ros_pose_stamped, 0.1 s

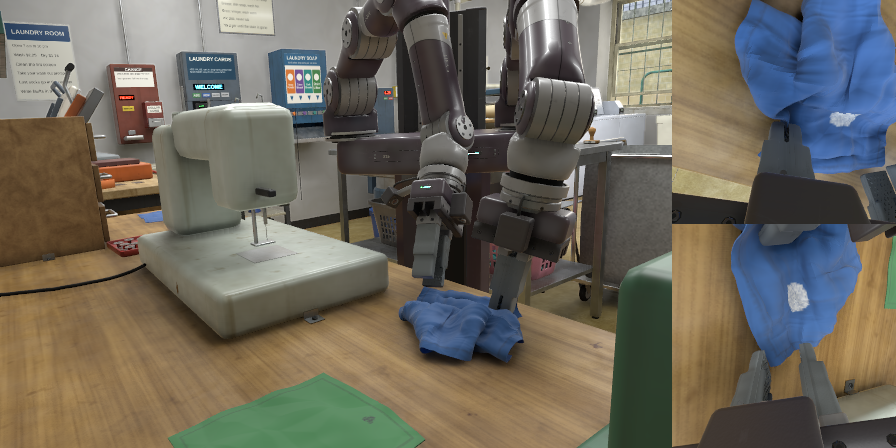R 525 23 820, 59 -9 -80, 76 -28 59, 28. L 589 115 807, -2 -21 -98, -35 -92 20, 2. Camera 1152 81 1029, -94 -28 -21, -27 96 -6
right_pose: {position: {x: 0.5255, y: 0.0234, z: 0.8197}, orientation: {x: 0.766, y: 0.560, z: 0.226, w: 0.221}}
right_gripper: {position: 0.0278}
left_pose: {position: {x: 0.5891, y: 0.1151, z: 0.8069}, orientation: {x: 0.979, y: -0.176, z: 0.008, w: 0.105}}
left_gripper: {position: 0.0020}

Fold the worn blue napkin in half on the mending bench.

right_pose: {position: {x: 0.5206, y: 0.0199, z: 0.8320}, orientation: {x: 0.776, y: 0.565, z: 0.204, w: 0.193}}
left_pose: {position: {x: 0.5891, y: 0.1145, z: 0.8066}, orientation: {x: 0.981, y: -0.176, z: 0.006, w: 0.084}}
left_gripper: {position: 0.0030}
